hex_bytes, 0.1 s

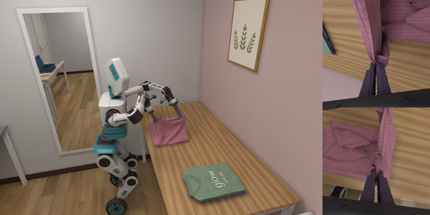R -71 834 1509, 37 92 12, 28 1 -96, 7. L 148 835 1577, 50 83 -26, -26 43 87, 4. Base. Camera 1050, -1 43 90, 100 3 0

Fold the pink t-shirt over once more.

7DF83F7ED7EC7FE833F1E82F7A981880881B82DFD9800800826
